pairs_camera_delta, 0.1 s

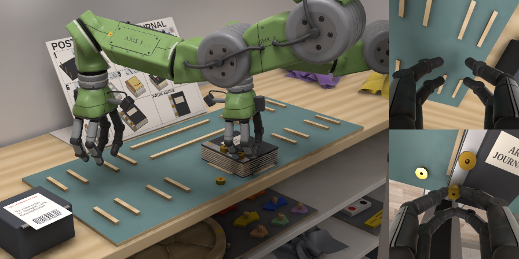R 116 53 1336, 12 94 33, 47 -34 81, 14, tips 18 -15 146, 18 15 145, -18 6 143, -18 -4 143. L -199 49 1245, 2 92 38, -48 35 -81, 32, tips 18 24 147, 18 -24 146, -18 -24 147, -18 24 146. Base. Camera 626, -2 -92 -38

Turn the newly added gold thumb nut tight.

R: position x=-1 y=+5 z=-3 rotation rx=-0.1 ry=+13.6 rz=+5.2 grip=-14 thumb thumb_x=+0 thumb_y=+25 thumb_z=-13 index index_x=+0 index_y=-34 index_z=-18 middle middle_x=+0 middle_y=-24 middle_z=-15 ring ring_x=+0 ring_y=+24 ring_z=-15 | L: position x=+0 y=+0 z=+0 rotation rx=+0.0 ry=-0.1 rz=+0.0 thumb thumb_x=+0 thumb_y=-1 thumb_z=+0 index index_x=+0 index_y=-1 index_z=+1 middle middle_x=+0 middle_y=+0 middle_z=+0 ring ring_x=+0 ring_y=-1 ring_z=+0 | base forward=+0 left=+0 turn_left=+0.0
